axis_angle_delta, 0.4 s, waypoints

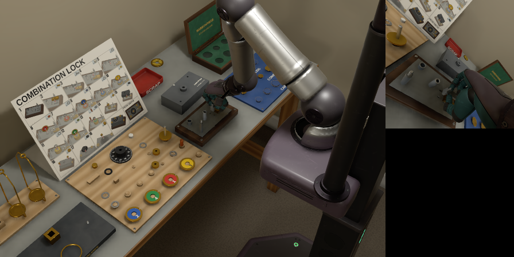R 475 -120 47, 4 -12 -99, 100 -8 5, 2, tips 18 34 106, 18 58 108, 6 45 63, -10 43 56, -22 42 51. Base. Camera -231 985 1272, 41 -57 -71, -81 -59 0

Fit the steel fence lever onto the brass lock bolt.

position: 0.0 0.1 -0.8; rotation: -0.54 -0.84 0.02 0.9; gripper: 0.0; thumb: 0.0 0.8 -0.4; index: 0.2 -0.9 -0.5; middle: 0.0 0.0 0.0; ring: 0.0 0.0 0.0; little: 0.0 0.0 0.0
base: 0.0 0.0 0.0
